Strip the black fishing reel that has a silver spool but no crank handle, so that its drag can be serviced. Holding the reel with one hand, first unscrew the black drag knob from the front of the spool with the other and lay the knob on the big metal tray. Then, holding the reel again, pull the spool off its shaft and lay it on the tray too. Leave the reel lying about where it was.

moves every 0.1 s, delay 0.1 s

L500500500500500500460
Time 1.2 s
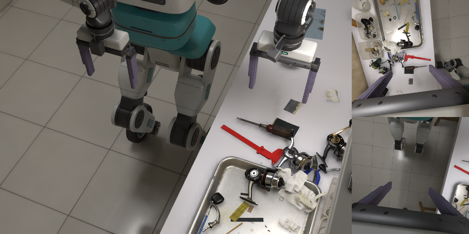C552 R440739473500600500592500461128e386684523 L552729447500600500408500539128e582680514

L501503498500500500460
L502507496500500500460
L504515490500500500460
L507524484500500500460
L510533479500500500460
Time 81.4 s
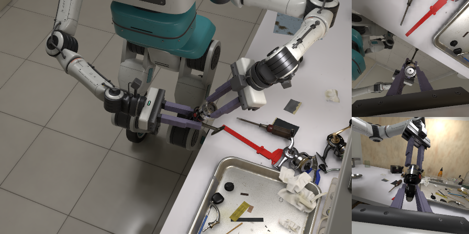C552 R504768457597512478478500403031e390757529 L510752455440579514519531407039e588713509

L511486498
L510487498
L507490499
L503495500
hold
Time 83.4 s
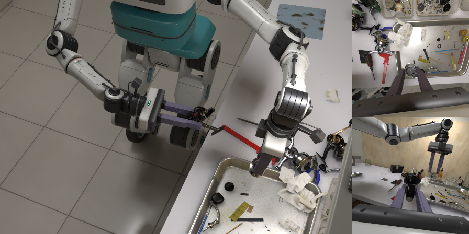C552 R504768457597513478478498402031e390757529 L540761413484599505470500405039e561718479

R500499501485496505500 L517526468492512489500
R500500501483496506500 L512529478494508493500
R500500500483496506500 L506531488496504496500
R500500501483495506500 L503531496
R500500500483495506500 L500524499
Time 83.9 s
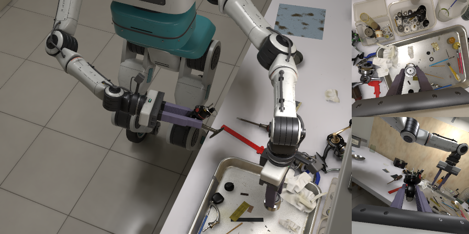C552 R504769457596518481487467406031e390755528 L548777396501600492449494414039e554721475

R500500500483496506500 L500516500
R500500501483496506500 L500510500
R500501501483496506500 L500508500
R500501500483496506500
R500500500483496506500 L500501500
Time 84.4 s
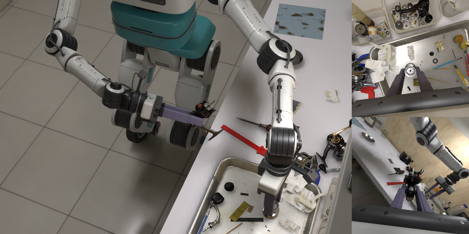C552 R503769457595524482500440420031e390753527 L549786396502600491449494414039e554725476

R499500500483495506500
R499500500483495506500 L500500500500501500500
R500500500483496506500
R500500500484496506500
R499500499485496505500
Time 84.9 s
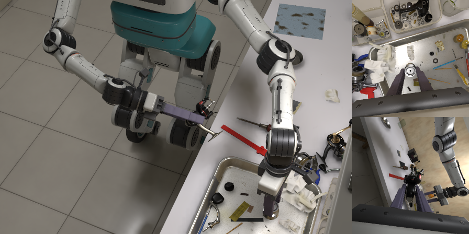C552 R503770457593531481517417447031e390751526 L549787396502600491449493414039e554725476

R500500499486497504500
R500500500490498503500
R500499500495498502500
R500499500498499501500
R500499500
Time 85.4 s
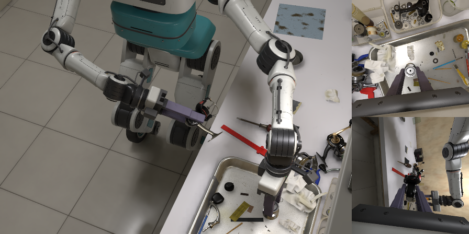C552 R503770457592534479526409467031e389750525 L549787396502600491449493414039e554725476

hold
R500500500500500500500
R500500500 L500500500500500500513
hold
hold
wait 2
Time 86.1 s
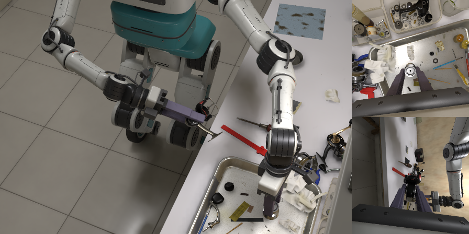C552 R503770457592534479527409468031e389750525 L549787396502600491449494414042e554725476

hold
L500499500
L500493501
L500485502
L499472504
L496462509500499501475
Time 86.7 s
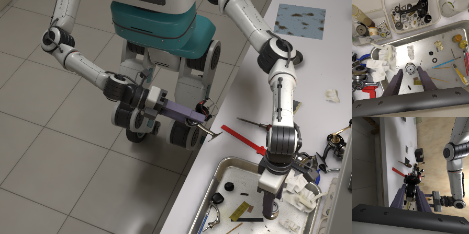C552 R503770457592534479527409468031e389750525 L548785396502600491448494415052e554724476

L488463520501498504500e517489508
L479469532503498507500e524493516
L474478540504498509500
L471485544504497510500
L469488545504497511500
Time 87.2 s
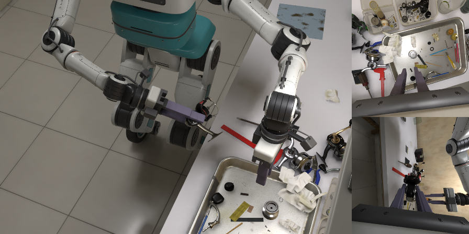C552 R503770457592534479527409468031e389750525 L541766409493600494452491413027e565720482

L469488546505497511500
L469487546505497511500
L469487545505497512500
L469489544505497511500
L470493541505497510500
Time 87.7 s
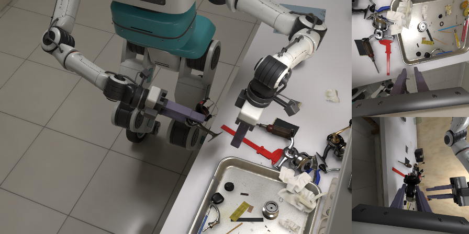C552 R503770457592534479527409468031e389750525 L525759434475597500459489409027e578719495

L473501533504498509500
L477509523503499507500
L484513512
L491513503
L496509500
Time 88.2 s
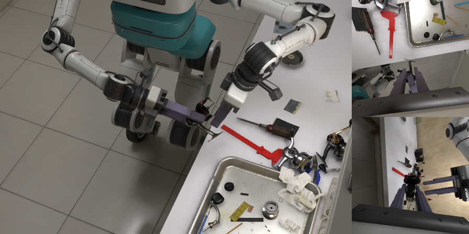C552 R503770457592534479527409467031e389750525 L512760450463593504463489408027e584717503

L499503500
hold
hold
L498505500
L496510500500499500500
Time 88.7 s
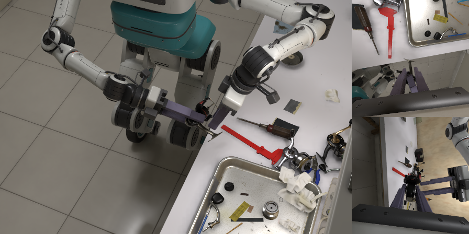C552 R503770457592534479527409468031e389750525 L511762450463593504463490408027e584717503

L494516501
L492519501
L493518500
L494515500
L495512500
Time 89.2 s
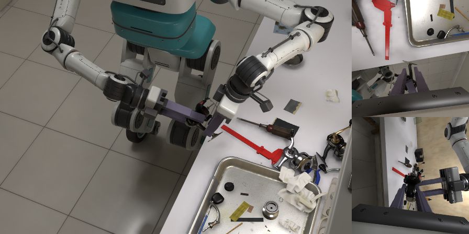C552 R503770457592534479527409467031e389750525 L508772450463593504464490407027e584719502

L496510501
hold
hold
L500500500
L500500500500500500474
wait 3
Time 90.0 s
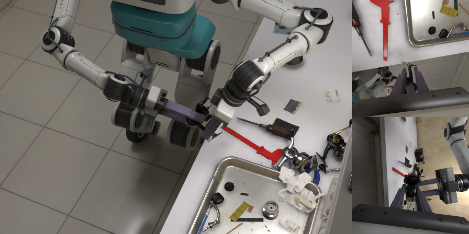C552 R503770457592534479527409467031e389750525 L507775451463593504464490407027e583720502

hold
hold
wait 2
L500500500500499500500
L501500501501497499500
L502500501502495498500
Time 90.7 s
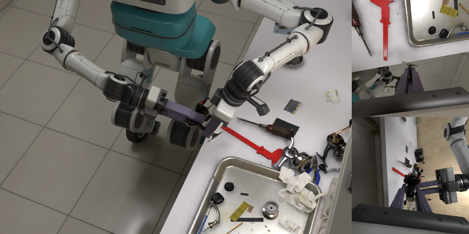C552 R503770457592534479527409468031e389750525 L507775451463593504464490407011e583720502

L502499502502493497500
L502499503502492498500
L502499502502494498500
L501500501501497499500
hold
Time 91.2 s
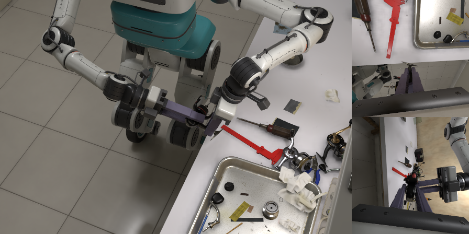C552 R503770457592534479526409467031e389750525 L508775452467594503475495403011e583720502

L500500500500499500500
hold
hold
R500499501500500500534
hold
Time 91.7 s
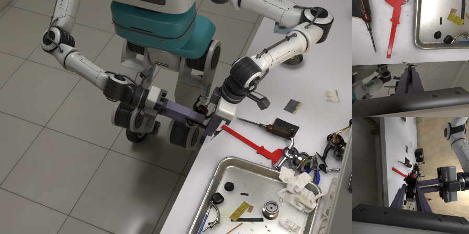C552 R503770457592534479527409468031e389750525 L508775452467594503475495403011e583720502

hold
R500500500
hold
hold
hold
R496499501
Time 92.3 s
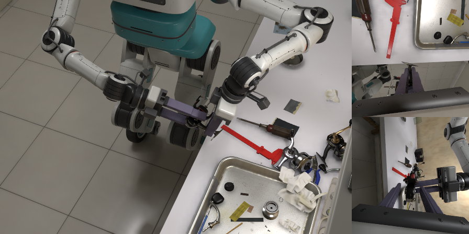C552 R503770457592534479527409468065e389750525 L508775452467594503476494403011e583720502

R491497502
R482493503 L505498499
R474490505 L512497497500501500500
R470489506 L518496492499505499500
R470489506 L521496487498510498500
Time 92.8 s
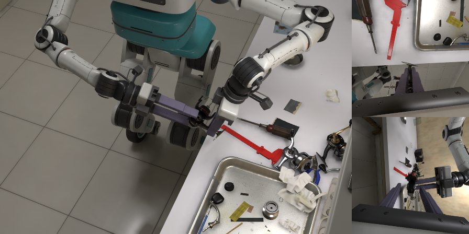C552 R496767458591534479527409467065e382749527 L510774451467594503475494403011e584719503

R477491505 L518496484498514498500
R485494504 L512496483497517497500e491505486
R493497502 L509497482497518496500
L509498482497517496500
R500500500 L510499482497517496500
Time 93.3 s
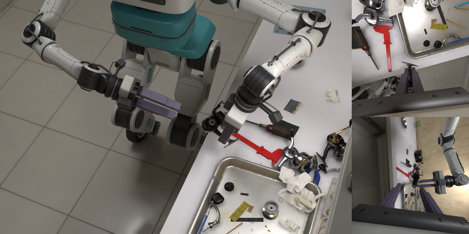C552 R485763461591534479527409468065e373748531 L518772442473596507449492414011e580721498

R500500500 L510497482496518497500
L509497482496518497500
L509497482496518496500
L509498482497518496500
L509498482497518497500
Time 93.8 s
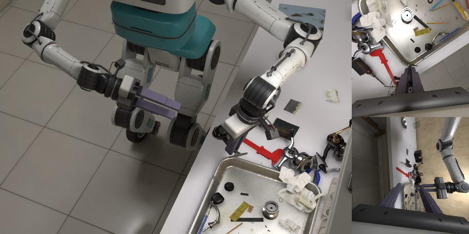C552 R485763461591534479527409468065e373748531 L524772432482598508423491437011e573723490

L509498482497517497500
L510497482496517496500
L510497482496518496500
L509497481497518496500
L509497481497518496500
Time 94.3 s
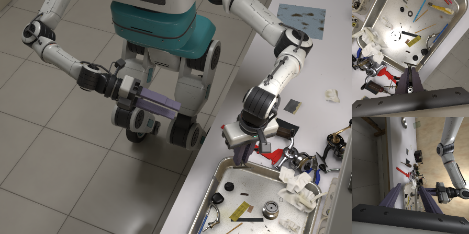C552 R485763461591534479527409468065e373748531 L529771422491599506406493468011e566723483

L509497481496518497500
L509500482496518497500
L509504482497517496500
L507515485498513497500
L504526490498509498500e499506501
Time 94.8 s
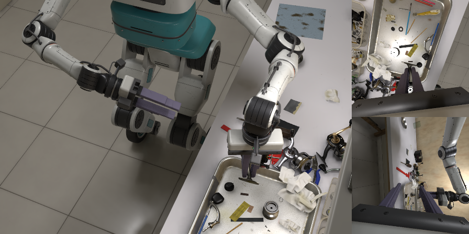C552 R485763461591534479527409468065e373748531 L533770412498600502400498499011e559722478

L503532496e503509504
L501532499e502510503
L500525500500500500500
L500517500
L500513501
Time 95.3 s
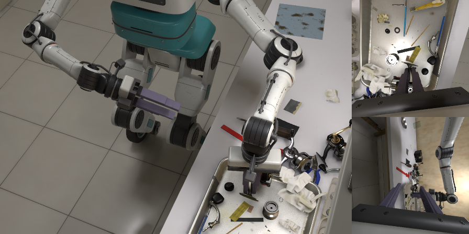C552 R485763461591534479527409467065e373748531 L535787408500600500401500510011e559726479

L500512501
L500511500
L500510500
L500506500
hold
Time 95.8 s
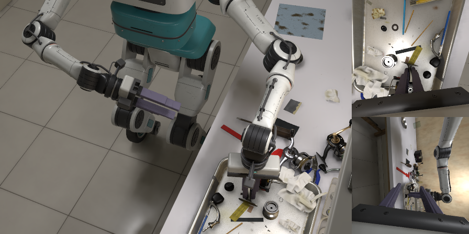C552 R485763461592534479527409468065e373748531 L535794408500600500401500510011e559729479

hold
L500501500500500500513
hold
hold
hold
L500498500
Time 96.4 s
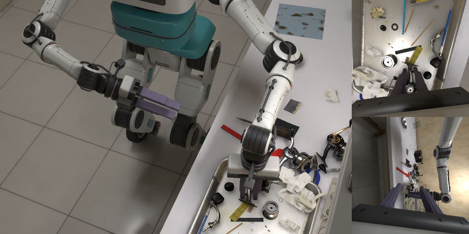C552 R485763461592534479527409467065e373748531 L535794408500600500401500510024e559729479

L500493500
L500485500
L500476500
L500469500500500500536
L500464500
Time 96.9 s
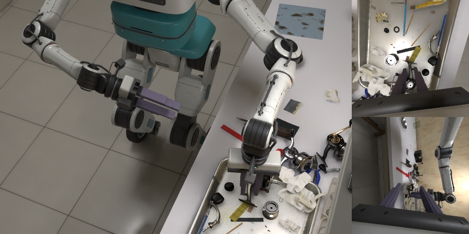C552 R485763461592534479527409468065e373748531 L535786408500600500401500510024e559727479

L500462500
L500462500
L500466500
L499476500
L499486500
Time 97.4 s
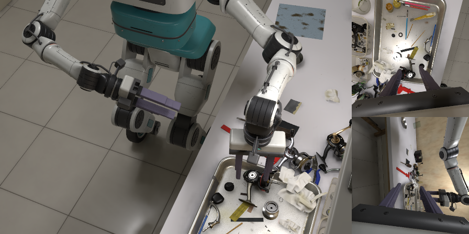C552 R485763461592534479527409468065e373748531 L535766408500600499401500510060e557720477

hold
hold
hold
hold
hold
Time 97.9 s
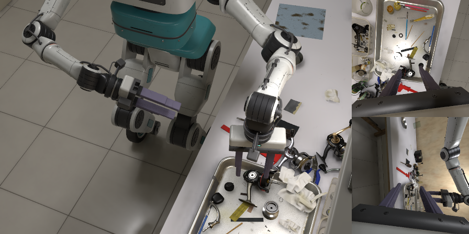C552 R485763461592534479527409468065e373748531 L535764408500600500401500510060e557719477

hold
hold
hold
hold
hold
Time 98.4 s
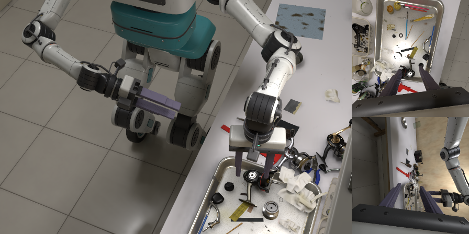C552 R485763461592534479527409468065e373748531 L535764408500600500401500510060e557719477

done
